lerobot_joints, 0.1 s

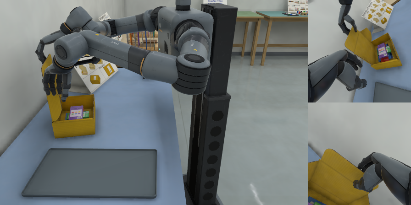R joints 66 43 -57 113 33 -89 75, 617 -21 1143, 21 0 -98, 98 0 21, 30, tips 17 23 123, 26 69 125, 6 70 125, -15 70 121. L joints 33 81 -24 119 97 -57 -23, 555 230 1095, 16 -1 -99, -47 88 -9, 40, tips 17 -19 123, 26 -75 125, 6 -75 125, -15 -75 121. Torso joints 713. Base. Camera 407 1108 1470, -19 -88 -44, -98 21 0
{"right_j1.pos": 66.1, "right_j2.pos": 43.0, "right_j3.pos": -57.2, "right_j4.pos": 113.2, "right_j5.pos": 32.7, "right_j6.pos": -89.1, "right_j7.pos": 74.9, "right_grip.pos": 31, "right_thumb_x.pos": 16.9, "right_thumb_y.pos": 23.5, "right_thumb_z.pos": 123.5, "right_index_x.pos": 25.6, "right_index_y.pos": 69.4, "right_index_z.pos": 124.8, "right_middle_x.pos": 5.6, "right_middle_y.pos": 70.2, "right_middle_z.pos": 124.6, "right_ring_x.pos": -14.7, "right_ring_y.pos": 70.2, "right_ring_z.pos": 120.9, "left_j1.pos": 32.6, "left_j2.pos": 80.5, "left_j3.pos": -23.9, "left_j4.pos": 119.2, "left_j5.pos": 96.6, "left_j6.pos": -57.0, "left_j7.pos": -23.2, "left_grip.pos": 41, "left_thumb_x.pos": 16.7, "left_thumb_y.pos": -19.0, "left_thumb_z.pos": 123.3, "left_index_x.pos": 26.1, "left_index_y.pos": -74.8, "left_index_z.pos": 124.9, "left_middle_x.pos": 5.6, "left_middle_y.pos": -75.5, "left_middle_z.pos": 124.5, "left_ring_x.pos": -15.1, "left_ring_y.pos": -75.1, "left_ring_z.pos": 121.3, "t1.pos": 713.5, "forward.pos": 0.0, "left.pos": 0.0, "turn_left.pos": 0.0}

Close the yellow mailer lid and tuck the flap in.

{"right_j1.pos": 66.1, "right_j2.pos": 43.0, "right_j3.pos": -57.2, "right_j4.pos": 113.2, "right_j5.pos": 32.7, "right_j6.pos": -89.2, "right_j7.pos": 74.8, "right_grip.pos": 21, "right_thumb_x.pos": 16.9, "right_thumb_y.pos": 28.4, "right_thumb_z.pos": 123.5, "right_index_x.pos": 24.6, "right_index_y.pos": 64.3, "right_index_z.pos": 124.8, "right_middle_x.pos": 5.6, "right_middle_y.pos": 65.2, "right_middle_z.pos": 124.6, "right_ring_x.pos": -14.7, "right_ring_y.pos": 65.3, "right_ring_z.pos": 120.9, "left_j1.pos": 32.6, "left_j2.pos": 80.5, "left_j3.pos": -23.8, "left_j4.pos": 119.2, "left_j5.pos": 96.6, "left_j6.pos": -57.0, "left_j7.pos": -23.2, "left_grip.pos": 41, "left_thumb_x.pos": 16.6, "left_thumb_y.pos": -19.6, "left_thumb_z.pos": 123.3, "left_index_x.pos": 26.2, "left_index_y.pos": -74.9, "left_index_z.pos": 124.9, "left_middle_x.pos": 5.6, "left_middle_y.pos": -75.0, "left_middle_z.pos": 124.1, "left_ring_x.pos": -15.1, "left_ring_y.pos": -75.1, "left_ring_z.pos": 121.4, "t1.pos": 713.5, "forward.pos": 0.1, "left.pos": 0.1, "turn_left.pos": 0.0}
